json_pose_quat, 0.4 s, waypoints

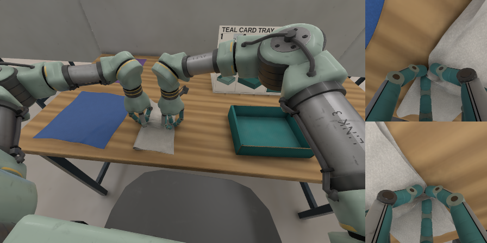R 477 111 817, 0 0 -100, -84 -54 0, 11, tips 0 -15 147, 7 3 148, -15 10 147. L 470 234 816, 0 0 -100, 89 -46 0, 8, tips 0 16 146, 6 -3 147, -11 -8 147. Base. Head 9 49. Camera 101 13 1272, 65 10 -75, 15 -99 0
{"right": {"position": [0.477, 0.111, 0.817], "rotation": [0.001, -0.877, 0.481, -0.001], "gripper": 0.011, "thumb": [0.000, -0.015, 0.147], "index": [0.007, 0.003, 0.148], "middle": [-0.015, 0.010, 0.147]}, "left": {"position": [0.470, 0.234, 0.816], "rotation": [0.002, 0.854, 0.521, -0.002], "gripper": 0.008, "thumb": [0.000, 0.016, 0.146], "index": [0.006, -0.003, 0.147], "middle": [-0.011, -0.008, 0.147]}, "base": [0.000, 0.000, 0.000], "head": [0.149, 0.849]}

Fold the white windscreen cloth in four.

{"right": {"position": [0.477, 0.112, 0.813], "rotation": [-0.001, -0.877, 0.480, 0.000], "gripper": 0.000, "thumb": [0.000, -0.001, 0.140], "index": [-0.013, -0.007, 0.135], "middle": [0.001, -0.001, 0.137]}, "left": {"position": [0.470, 0.235, 0.812], "rotation": [0.000, 0.854, 0.520, -0.002], "gripper": 0.000, "thumb": [0.000, 0.011, 0.145], "index": [-0.003, 0.001, 0.143], "middle": [-0.004, -0.002, 0.143]}, "head": [0.152, 0.850]}
